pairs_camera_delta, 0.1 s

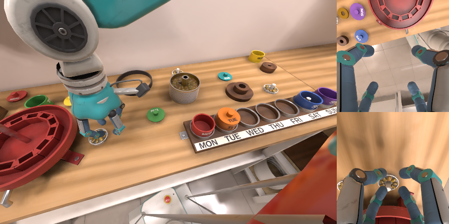R -146 34 295, -11 63 77, -52 62 -59, 30, tips 0 -22 123, 22 0 123, 0 22 123, -22 0 123. L -359 34 33, 1 62 79, 71 -55 43, 76, tips 0 45 123, 45 0 123, 0 -45 123, -45 0 123. Base. Head -30 52. Camera 313, 0 -62 -79

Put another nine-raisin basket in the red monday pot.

R: position x=-37 y=+5 z=+2 rotation rx=-0.7 ry=-0.8 rz=+1.1 grip=-1 thumb thumb_x=+0 thumb_y=+0 thumb_z=+0 index index_x=+0 index_y=+0 index_z=+0 middle middle_x=+0 middle_y=+0 middle_z=+0 ring ring_x=+0 ring_y=+0 ring_z=+0 | L: position x=+0 y=+0 z=+0 grip=+1 thumb thumb_x=+0 thumb_y=+0 thumb_z=+0 index index_x=+0 index_y=+0 index_z=+0 middle middle_x=+0 middle_y=+0 middle_z=+0 ring ring_x=+0 ring_y=+0 ring_z=+0 | base forward=+0 left=+0 turn_left=+0.0
